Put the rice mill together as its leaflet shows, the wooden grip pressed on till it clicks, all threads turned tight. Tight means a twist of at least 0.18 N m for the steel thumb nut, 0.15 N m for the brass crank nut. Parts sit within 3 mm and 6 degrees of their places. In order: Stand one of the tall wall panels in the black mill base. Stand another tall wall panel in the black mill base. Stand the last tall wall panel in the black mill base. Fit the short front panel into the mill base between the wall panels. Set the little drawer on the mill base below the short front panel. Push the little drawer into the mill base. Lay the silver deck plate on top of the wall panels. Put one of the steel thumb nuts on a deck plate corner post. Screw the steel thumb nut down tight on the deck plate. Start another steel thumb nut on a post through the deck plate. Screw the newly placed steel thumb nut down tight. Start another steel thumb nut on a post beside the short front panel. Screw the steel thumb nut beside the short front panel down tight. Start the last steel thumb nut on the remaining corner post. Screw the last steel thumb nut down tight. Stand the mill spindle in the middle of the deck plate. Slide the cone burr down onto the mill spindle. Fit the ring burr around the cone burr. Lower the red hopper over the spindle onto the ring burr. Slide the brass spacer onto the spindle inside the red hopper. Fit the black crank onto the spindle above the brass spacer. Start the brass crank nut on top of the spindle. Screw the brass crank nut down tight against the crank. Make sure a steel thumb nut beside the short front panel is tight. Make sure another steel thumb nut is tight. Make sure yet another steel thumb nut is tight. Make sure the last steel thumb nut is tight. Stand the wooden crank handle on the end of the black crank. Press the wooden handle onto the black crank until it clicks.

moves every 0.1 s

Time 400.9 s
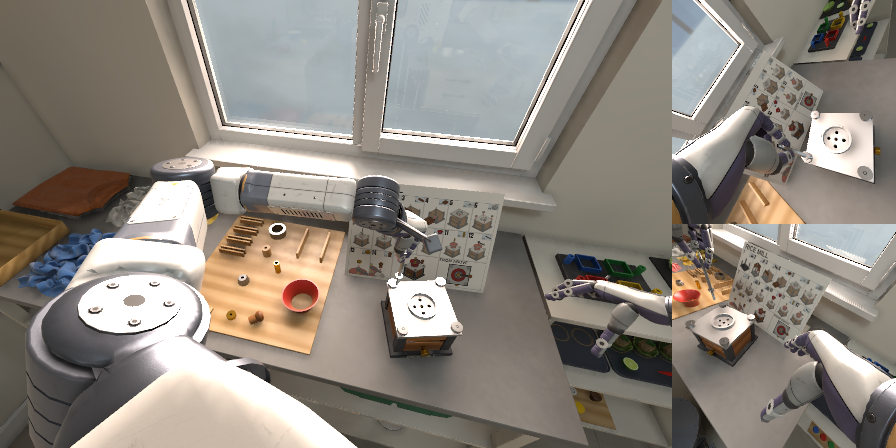C544 R619632317457590493483500599096t515488623i521606624m504606625r487607622l472604602e612598224 L542621349500600500426500433000t515463624i516444625m507455563r490457556l478458551e438575348

L547503473500492500500
L539515477500493500500
L523525486e530516498
L509526494
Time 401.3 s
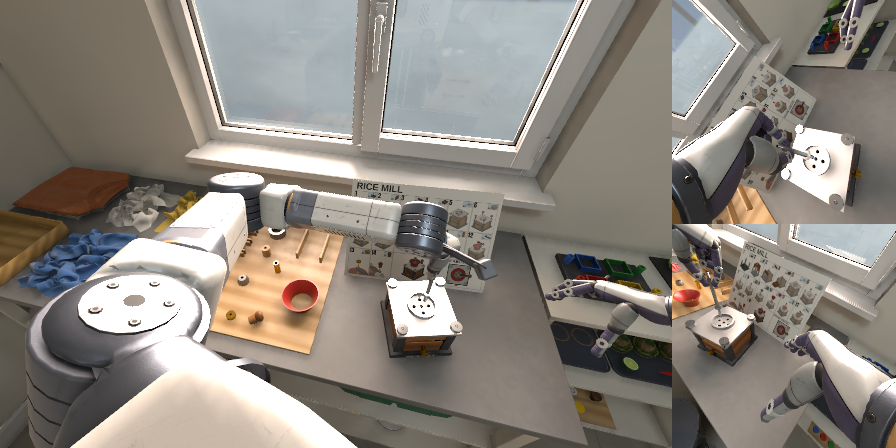C544 R618633317457590493483500599096t515488623i521606624m504606625r487607622l472604602e611598224 L554627342499600500432500427000t515463624i516444625m507455563r490457556l478458551e457583349

L500518500
Lt502492498i501507498
hold
hold
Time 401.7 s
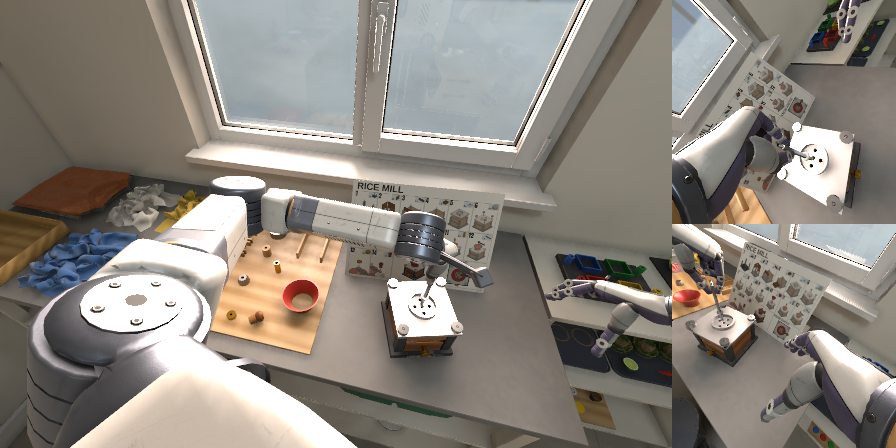C544 R619632317457590493483500599096t515488623i521606624m504606625r487607622l472604602e612598224 L555630342500600500432500427000t516462624i516444625m507455563r490457556l478458551e458584349

hold
L501502500
L501504501
hold
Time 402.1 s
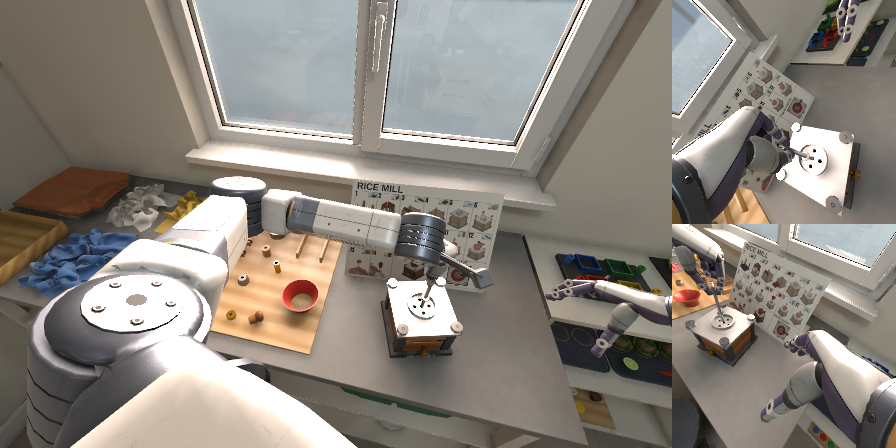C544 R619632317457590493483500599096t515488623i521606624m504606625r487607622l472604602e612598224 L555631342500600500431500427000t516462624i516444625m507455563r490457556l478458551e458585348

L501501501
hold
hold
hold
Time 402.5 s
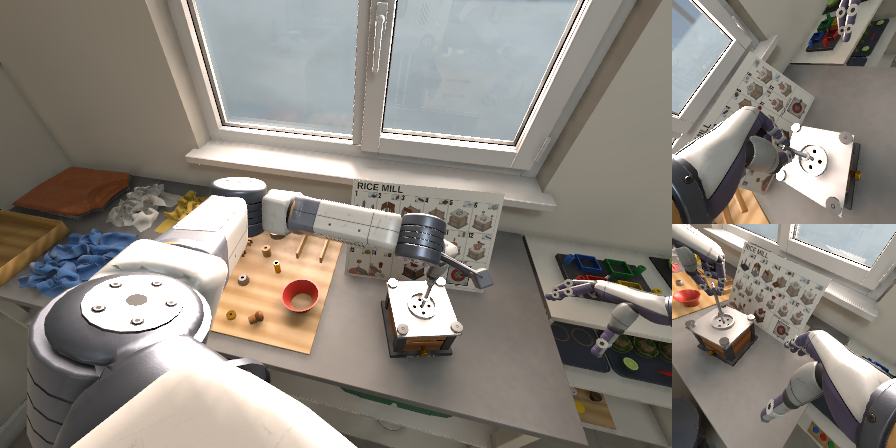C544 R619632317457590493483500599096t515488623i521606624m504606625r487607622l472604602e612598224 L555631342500600500431500427000t516462624i516444625m507455563r490457556l478458551e458585348

L500502500
L499505500
L499507500
L500507500
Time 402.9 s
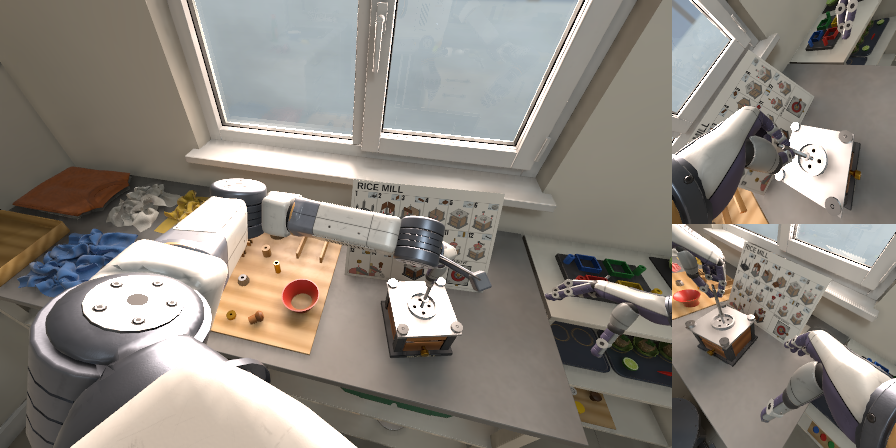C544 R619632317457590493483500599096t515488623i521606624m504606625r487607622l472604602e612598224 L555633342500600500431500427000t516462624i516444625m507455563r490457556l478458551e458585348

L500505500
hold
hold
hold
L500506499
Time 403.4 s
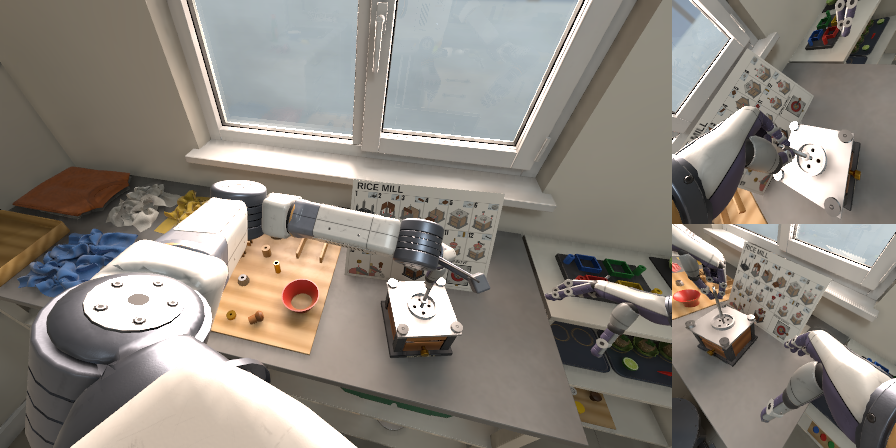C544 R619632317457590493483500599096t515488623i521606624m504606625r487607622l472604602e612598224 L555634342500600500431500427000t516462624i516444625m507455563r490457556l478458551e458586348

L500512499501500499500
L500514499
L500511500
L500509500
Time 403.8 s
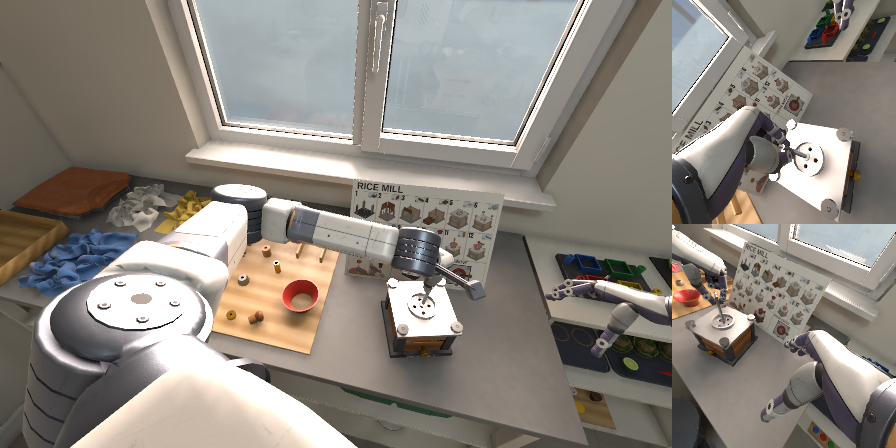C544 R619632317457590493483500599096t515488623i521606624m504606625r487607622l472604602e612598224 L555639342501600501431501427000t516462624i516444625m507455563r490457556l478458551e457588347

L500508500
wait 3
Lt500496499i500504499
Lt500499500i500501500
Lt500502500i500498500
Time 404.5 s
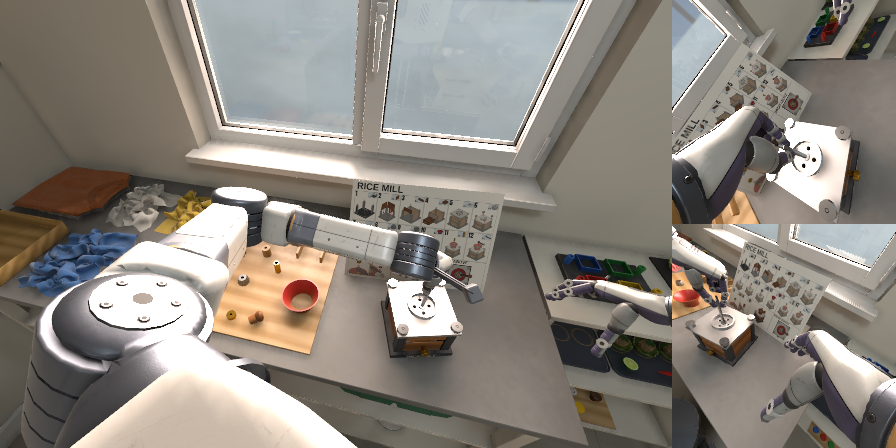C544 R619632317457590493483500599096t515488623i521606624m504606625r487607622l472604602e612598224 L555641342501600501431501427000t515463624i516443626m507455563r490457556l478458551e457589347

L500498500t500504500i499496500
L500487500t500510500i499490500m500500502r500501502l500501501
L500475500t500510500i499491500m500499504r500503503l500500503
L500468500t500507500m500500505r500502506l500501503e502485506
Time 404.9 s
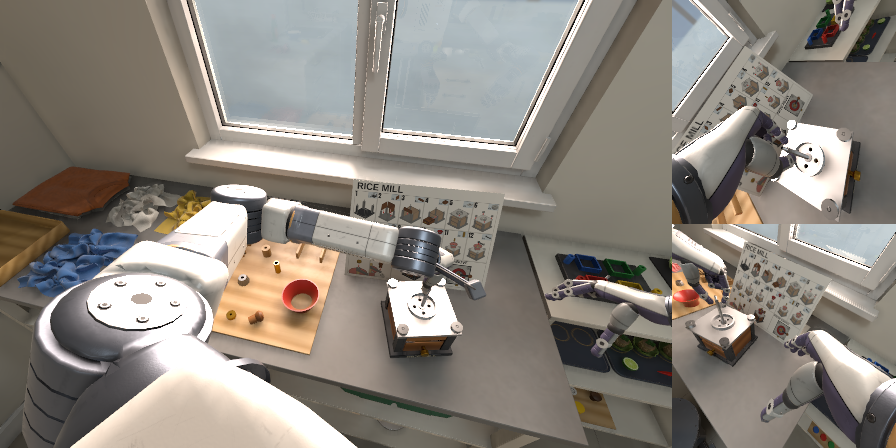C544 R619632317457590493483500599096t515488623i521606624m504606625r487607622l472604602e612598224 L555636342501600501431501427011t515471624i515435626m507455565r490459558l478459552e457587347

L499470500m500502507r500501504l501502506e502485506
L499481500
L500492500r500500502l500500503
Lm499500502r500500502l500500502
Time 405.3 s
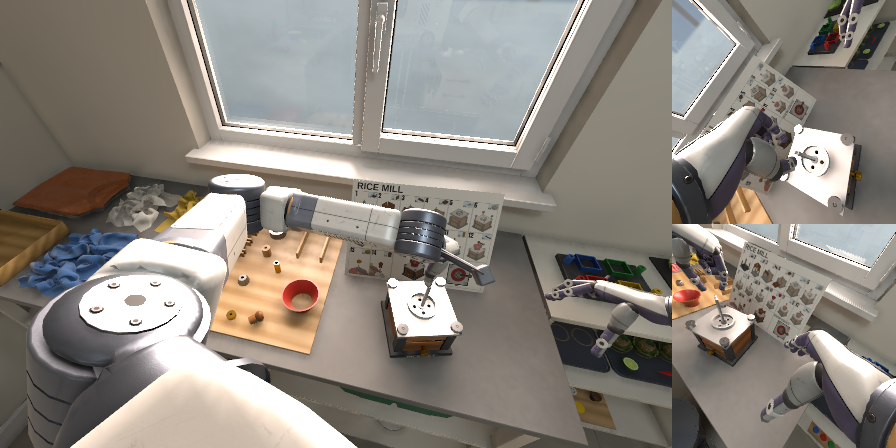C544 R619632317457590493483500599096t515488623i521606624m504606625r487607622l472604602e612598224 L555628342501600501431501427014t515474624i515432626m507457572r490460562l479460558e457583349

Lm499500502r500500502
Lr500500502
Lt500501500i500498500m500500502
Lt499509502i500489502m500499512
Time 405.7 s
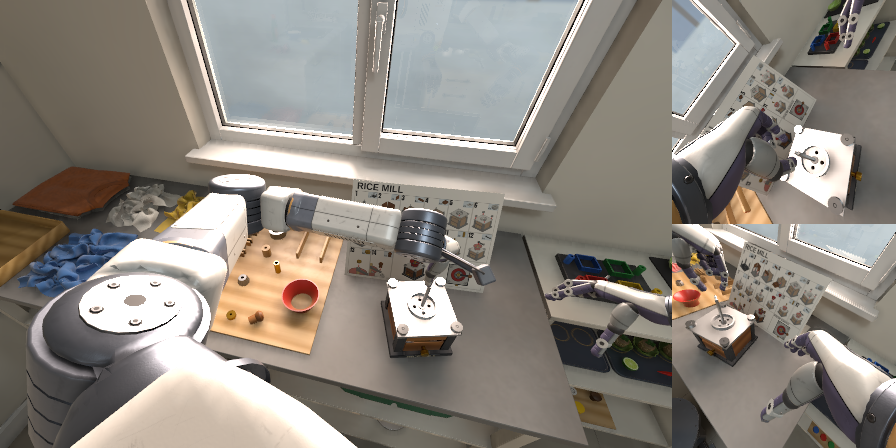C544 R619632317457590493483500599096t515488623i521606624m504606625r487607622l472604602e612598224 L555628342501600501431501427015t515474624i515432626m506457573r490460565l478460559e458583349

Lt499522502i503477502m499488533r500500501
Lt500532499i506470499m498458547
Lt501528497i506476497m499446538r500500501
Lt501518497i506485497m502451517
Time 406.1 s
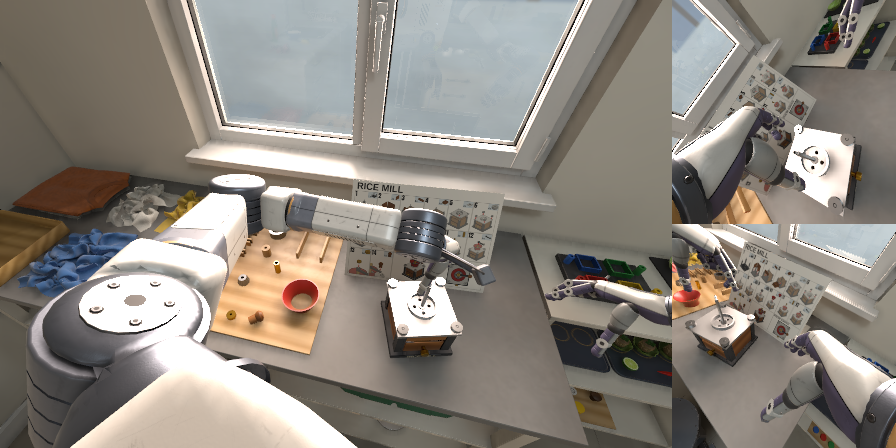C544 R619632317457590493483500599096t515488623i521606624m504606625r487607622l472604602e612598224 L555628342501600501431501427088t515508624i521398625m504412626r490460566l478460559e458583349

Lm502472502
hold
hold
L488504503500498500500t500488502i500512501m500512500
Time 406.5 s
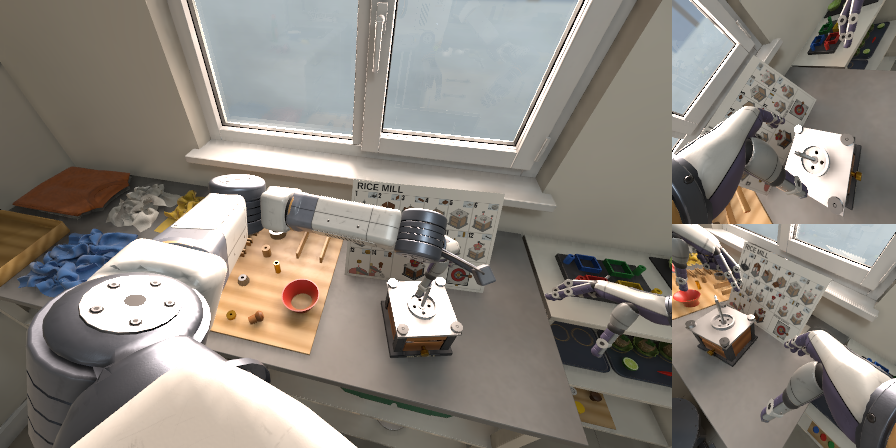C544 R619632317457590493483500599096t515488623i521606624m504606625r487607622l472604602e612598224 L555628342501600501431501427096t516512623i524396625m506394625r490460566l478460559e458584349

L475508507500497500500t500483501m500512500
L460513512500495500500i500511500m500512500
L451515515500495500500t499490500i500508499m500512500
L446518516500494500500t499487500i500509500m500512500
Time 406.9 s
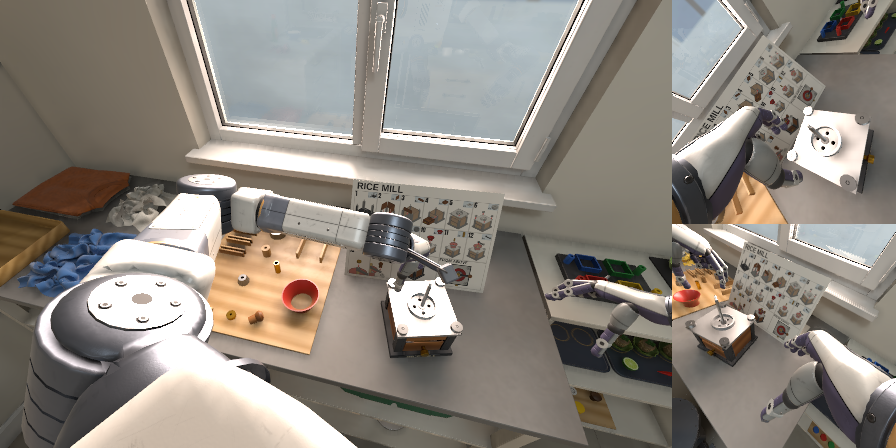C544 R619632317457590493483500599096t515488623i521606624m504606625r487607622l472604602e612598224 L542632346500600501435501424070t515495624i523410626m506409625r490460566l478460559e445582347

L445518516500493500500t500493500i500511500m500512500
L446518515500493500500t500496500i500510500m500505500e451481486
L446518516500493500500t500497500i500504500m500505500e453476485
L446518516500494501500i500503500m500504500
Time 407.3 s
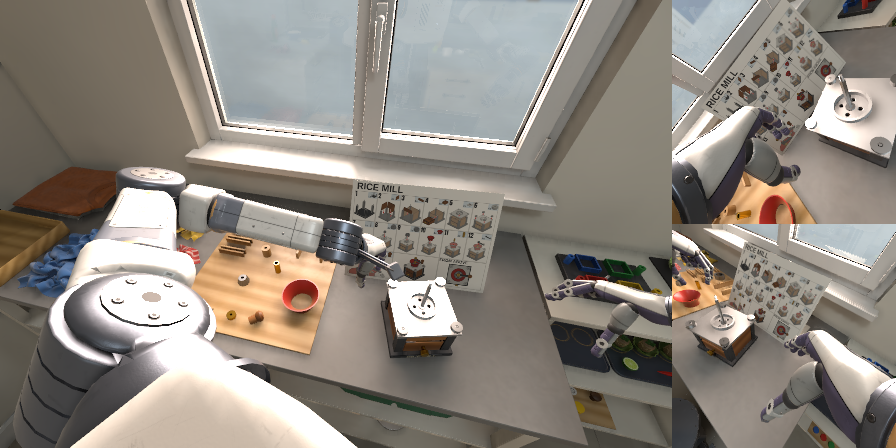C544 R619632317457590493483500599096t515488623i521606624m504606625r487607622l472604602e612598224 L519640353501600501444501417050t515486625i523422626m506421625r490460566l478460559e425576342

L446518516500494501500t500497500
L446518516499494500500i500503500
L446519516499493500500t501493499i500504499m500503499r500500498l501500498
L446518516500493500500t500499500i500499500m501500500r500500501l500501501
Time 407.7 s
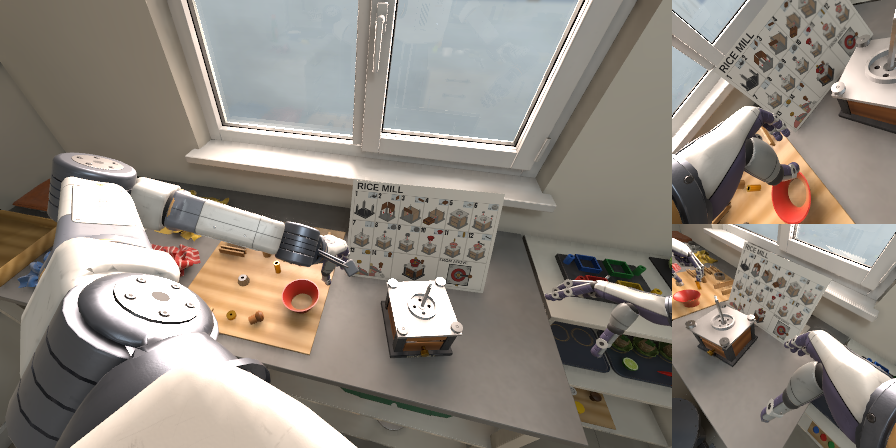C544 R619632317457590493483500599096t515488623i521606624m504606625r487607622l472604602e612598224 L498647359500600500451500413041t515481624i523426625m506425625r490460565l479460558e411566335

L446518515500493500500i500498500m500499500r500500501
L446518516500494500500r500500501l500500501
L446518516500494500500
L446518516500494500500
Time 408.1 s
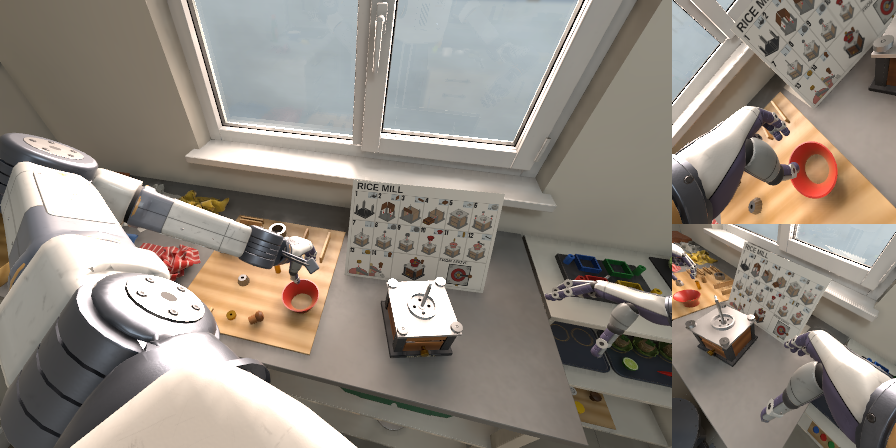C544 R619632317457590493483500599096t515488623i521606624m504606625r487607622l472604602e612598224 L480653364500600500457501410045t515483625i523423625m506423625r490460566l479461560e403556329

L446518516500493500500
L445519516500493500500
L446518516500493500500
L446518516500494500500
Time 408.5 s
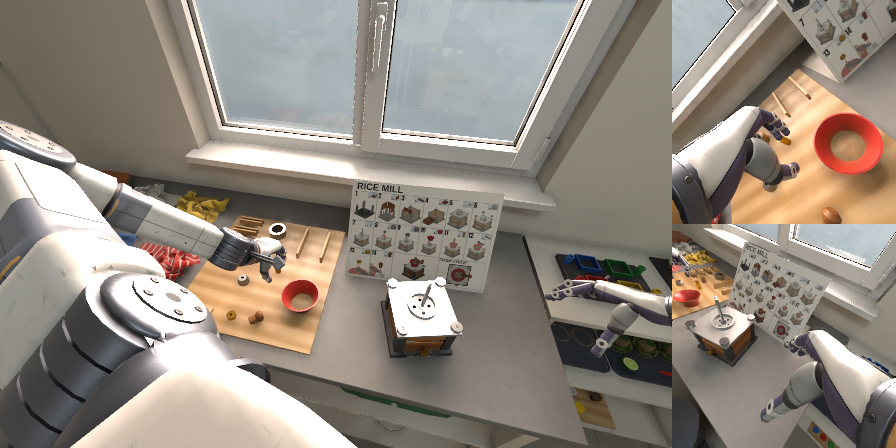C544 R619632317457590493483500599096t515488623i521606624m504606625r487607622l472604602e612598224 L456661371501600500466501406045t515483625i523423625m506423625r490460566l479461559e400550326

L446518516500494501500
L446518516500493501500
L449517515500493500500
L458514512500495500500
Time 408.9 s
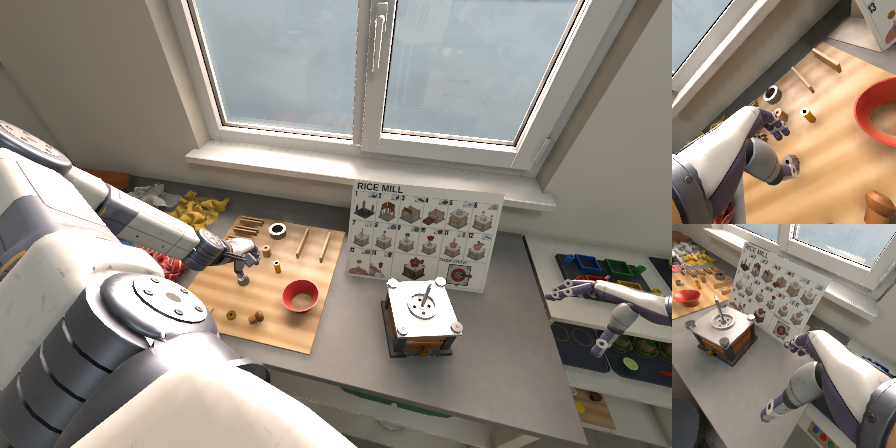C544 R619632317457590493483500599096t515488623i521606624m504606625r487607622l472604602e612598224 L436668377500600500474500403045t515483625i523423625m506423625r490460566l479461559e399549325

L469510509500496500500
L484505505
L494502502
hold
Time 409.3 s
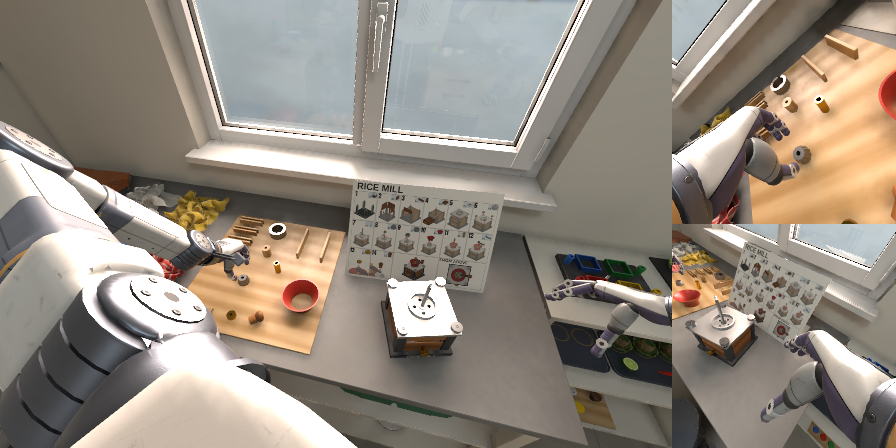C544 R619632317457590493483500599096t515488623i521606624m504606625r487607622l472604602e612598224 L430670379500600500477500403045t515483625i523423625m506423625r490460566l479461559e399550325

hold
hold
L500507499
L500515499
L501521499
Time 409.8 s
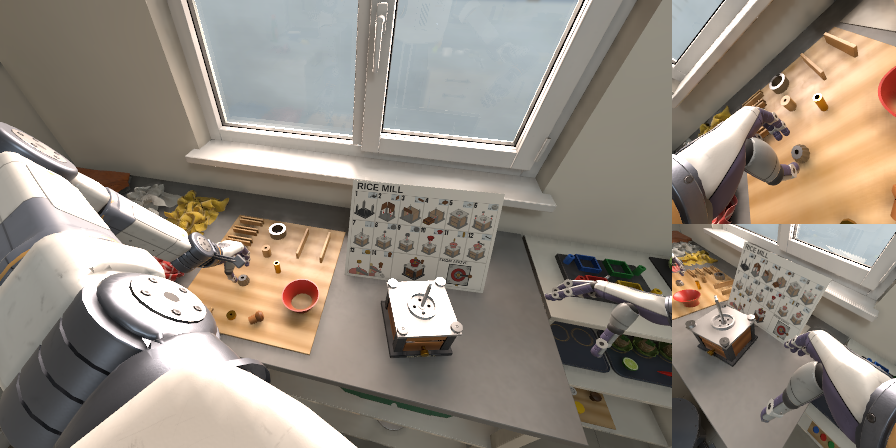C544 R619632317457590493483500599096t515488623i521606624m504606625r487607622l472604602e612598224 L430672379500600500477500403045t515483625i523423625m506423625r490460566l479461559e400552326

L501521500
L500517499
L500513499
L500507499
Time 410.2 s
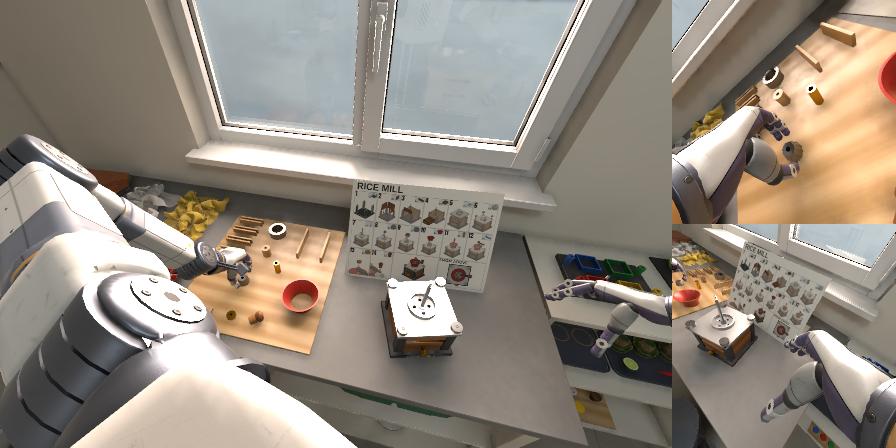C544 R619633317457590493483500599096t515488623i521606624m504606625r487607622l472604602e612598224 L430679378500600500477500403045t515483625i523423625m506423625r490460566l479461559e402557328

hold
hold
hold
Lt500487500i500512500m500512500
hold
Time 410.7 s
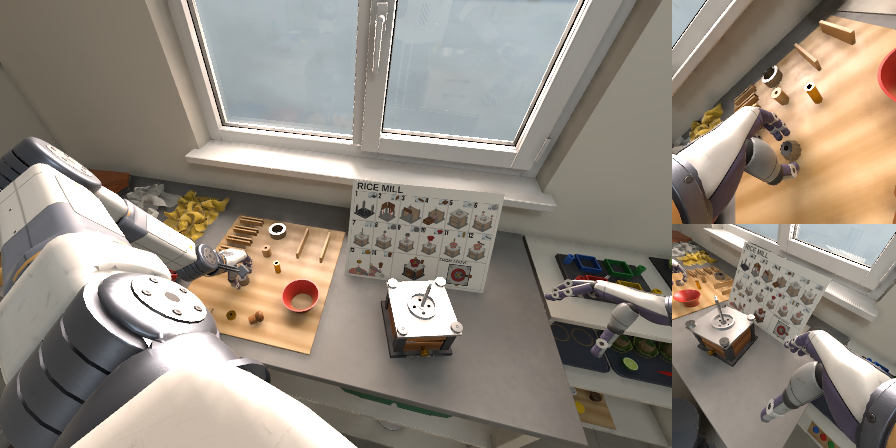C544 R619632317457590493483500599096t515488623i521606624m504606625r487607622l472604602e612598224 L430680378500600500477500403044t515483625i523424626m506423625r490460566l479461559e402558328

Lt500487500i500513500m500512500
Lt500497500i500502500m500502500
Lt500496498i500502499m500501499r500500499l500500499
Lt501491497i499504498m500503498r500500497l500500497
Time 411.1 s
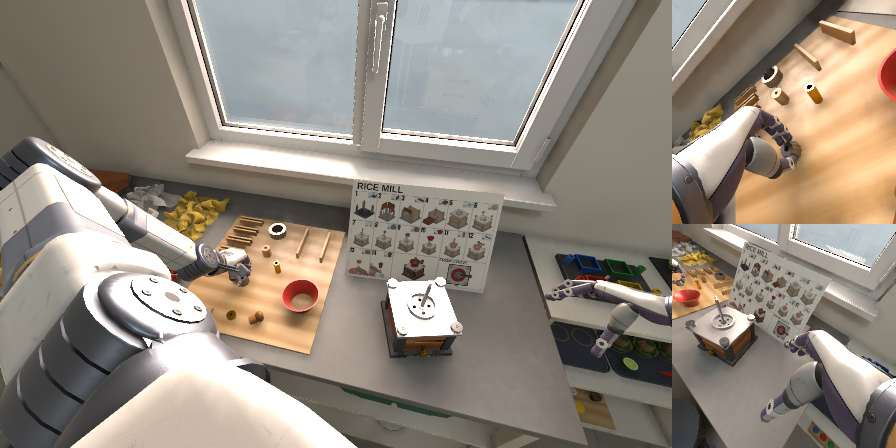C544 R619633317457590493483500599096t515488623i521606624m504606625r487607622l472604602e612598224 L430680378500600500477500403023t515472625i524434626m506434626r490460566l479461559e402558328

Lt501487496i499506498m500505497l501500497
Lt501489497r500500497
L500500500t501488497i499508498m500507498r500500497l501499498
Ll500500498
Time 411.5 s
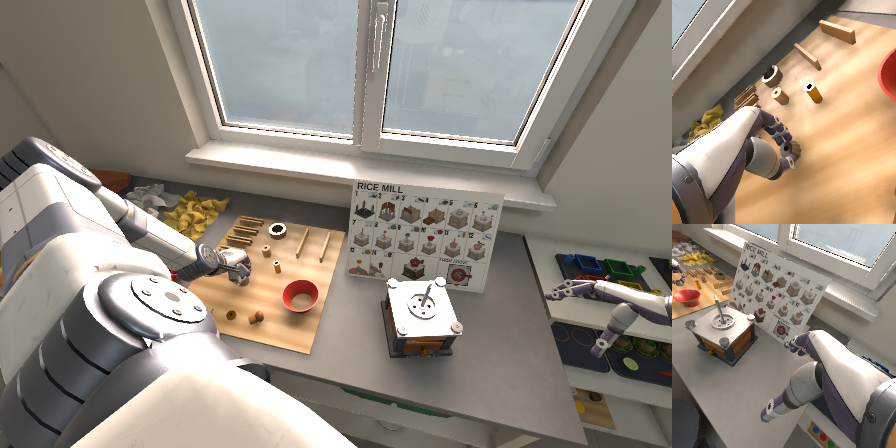C544 R619632317457590493483500599096t515488623i521606624m504606625r487607622l472604602e612598224 L430680378500600500477500403020t515470624i523435625m506435624r490460562l479460556e402558328

Lr500500497l500500498
Lt501487496i499507498m500505498r500500497l500500498
Lt501489497i499505499l500499498
L500499500t501491498i500504499m500503499r500499497l500499498
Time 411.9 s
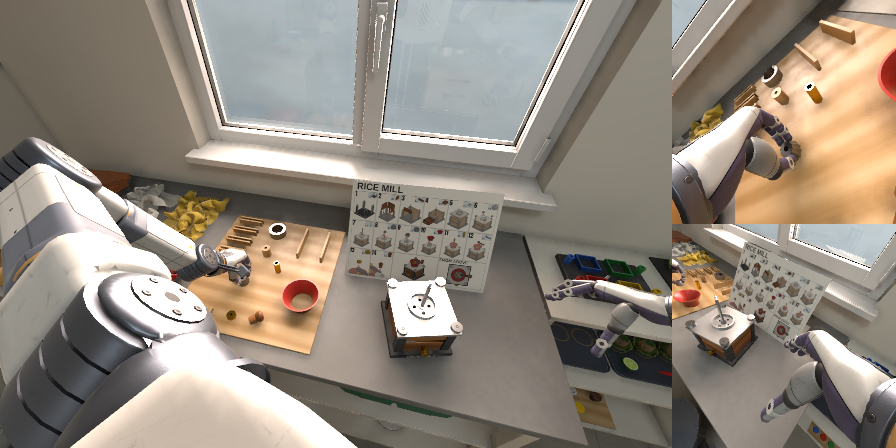C544 R619632317457590493483500599096t515488623i521606624m504606625r487607622l472604602e612598224 L430680378500600500477500403020t515471624i523436625m507435625r490460559l479460553e402558328

L500494500l500499498
L500489500
L500490500r499499499l500499499
L500495500
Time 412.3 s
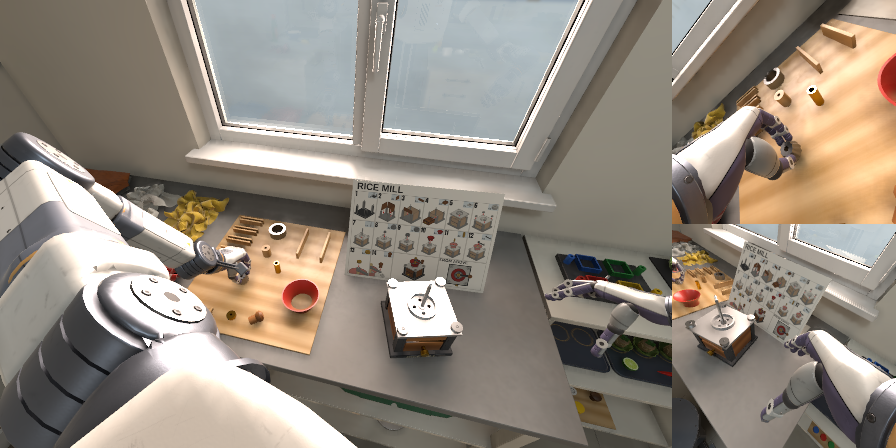C544 R619633317457590493483500599096t515488623i521606624m504606625r487607622l472604602e612598224 L430678378500600500477500403021t515471624i524435625m507435625r490459557l478459551e401555327

Lt501490497i499505498m499505498r500498499
Lt501488497i499506498
Lt501487496i499507498m499506498
Lm500506498
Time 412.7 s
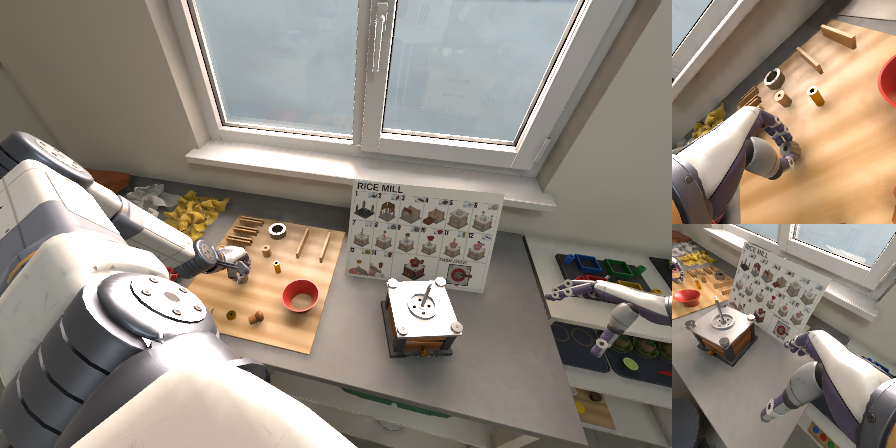C544 R619633317457590493483500599096t515488623i521606624m504606625r487607622l472604602e612598224 L430677378500600500477500403018t515469624i524437625m506435625r490457556l478458551e401555327

L500497500m500507498
L501487499
L506475499
L521470494500498500500
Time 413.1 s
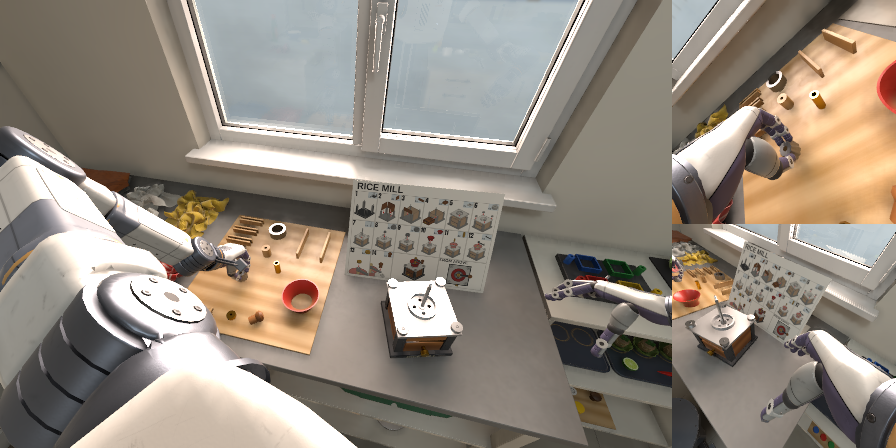C544 R619633317457590493483500599096t515488623i521606624m504606625r487607622l472604602e612598224 L431673378500600500477500403018t516469624i524437625m506435625r490457556l478458551e400552326

L538471489500496500500
L550476484500494500500
L553478484500494500500
L555480484499494500500
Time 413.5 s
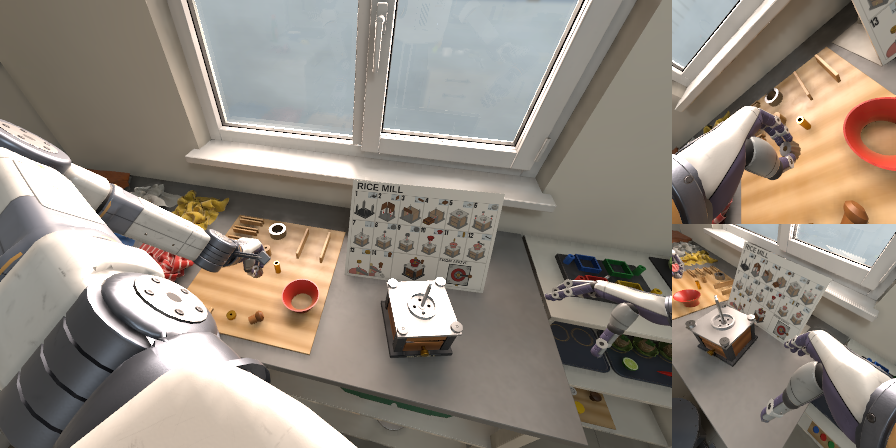C544 R619633317457590493483500599096t515488623i521606624m504606625r487607622l472604602e612598224 L447663373500600501484501401018t516469624i524437625m506435625r490457556l478458551e399549325

L554479485499494500500
L554479484500494500500
L554479484500494500500
L554480484500494500500
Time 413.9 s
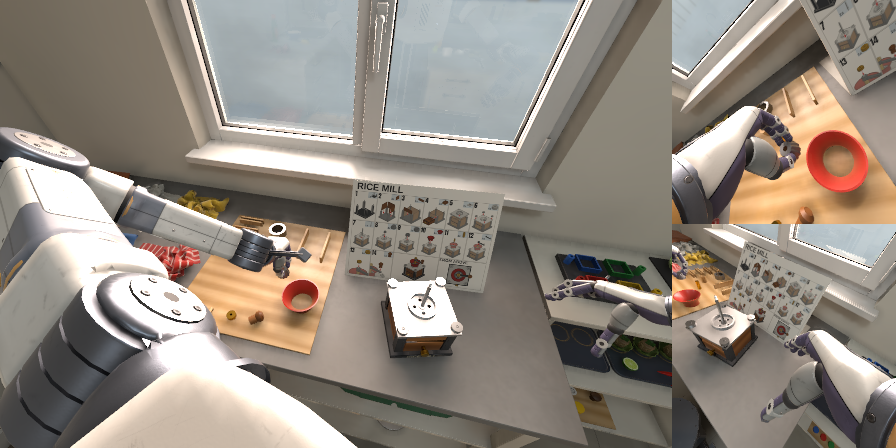C544 R619632317457590493483500599096t515488623i521606624m504606625r487607622l472604602e612598224 L468655367500600500492500400018t516469624i524437625m506435625r490457556l478458551e402555329

L554480485500494500500
L554480484500494500500e526530520
L553479485500494500500m500508497e532529522
L553479485500494500500
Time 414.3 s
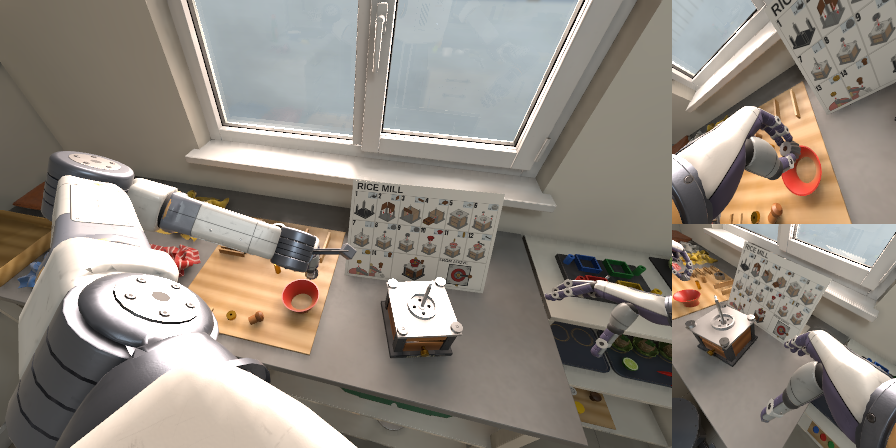C544 R619633317457590493483500599096t515488623i521606624m504606625r487607622l472604602e612598224 L486648362500600500499500400018t516469624i524437625m506435625r490457556l478458551e412566336

L554479485500494500500
L554479484500494500500
L554479484500494500500
L554480485500494500500
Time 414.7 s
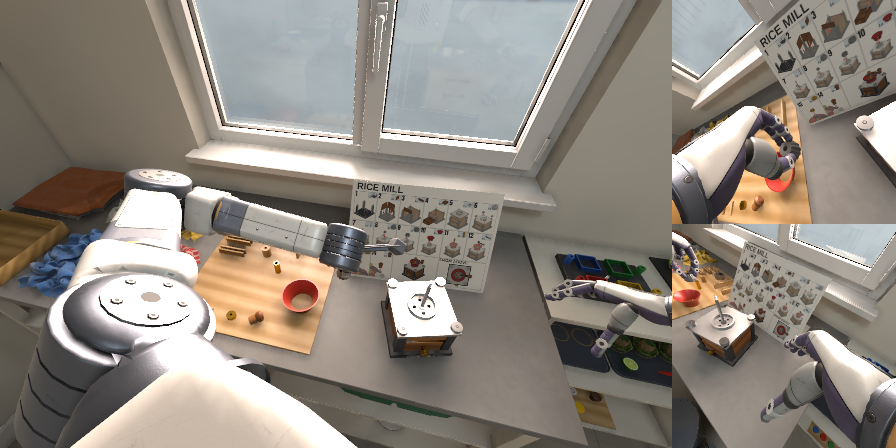C544 R619633317457590493483500599096t515488623i521606624m504606625r487607622l472604602e612598224 L509639355500600500508500400018t516469624i524437625m506435625r490457556l478458551e430578344

L555480485500494500500e564521514
L554480484500494500500e566516511
L554479484500494500500e568510508
L553479484500494500500t499488497e568500506
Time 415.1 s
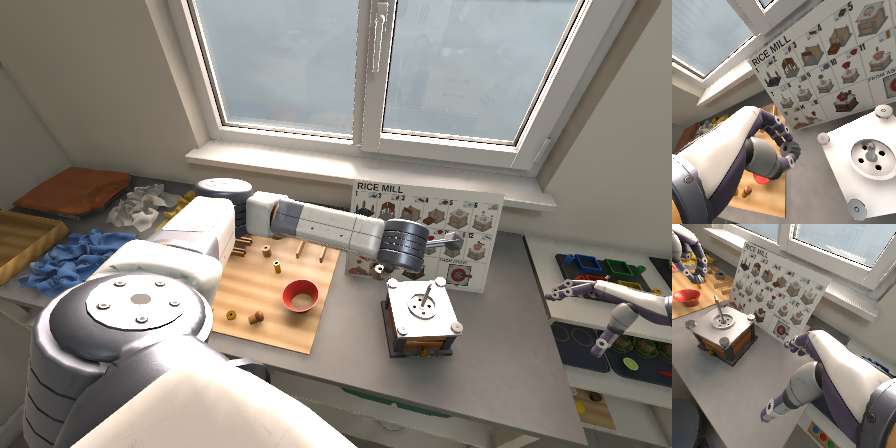C544 R619632317457590493483500599096t515488623i521606624m504606625r487607622l472604602e612598224 L530631349500600500516500401018t516469624i524437625m506435625r490457556l478458551e454585348

L554479485500494500500e568484506
L553480484500494500500e567471505
L551483485500494500500e563468501
L535498490500496500500e542476499
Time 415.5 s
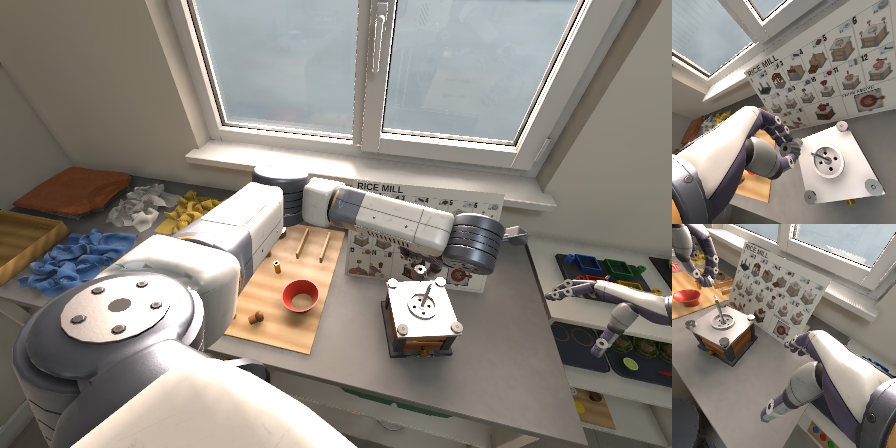C544 R619633317457590493483500599096t515488623i521606624m504606625r487607622l472604602e612598224 L550624343500600500524500403018t515469624i524438625m506435625r490457556l478458551e480577349

L518513495e523486498
L504516499e506494500
hold
hold
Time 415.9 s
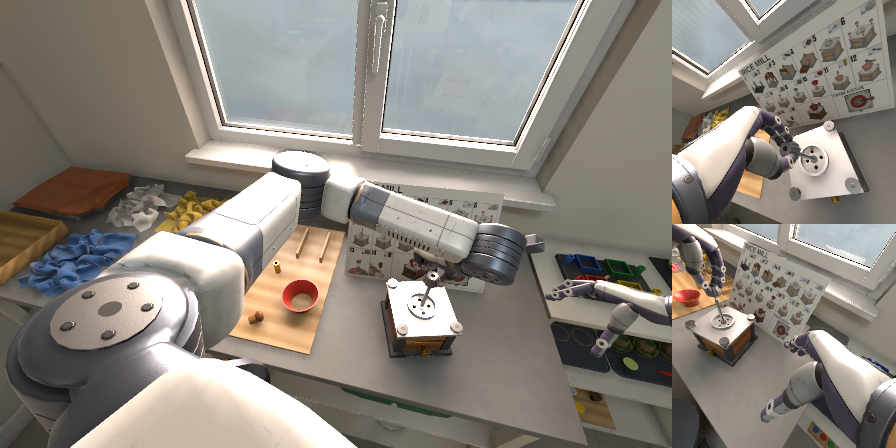C544 R619632317457590493483500599096t515488623i521606624m504606625r487607622l472604602e612598224 L555628342500600500525500403018t515469624i524438625m506435625r490457556l478458551e486573349

hold
hold
hold
L501501500
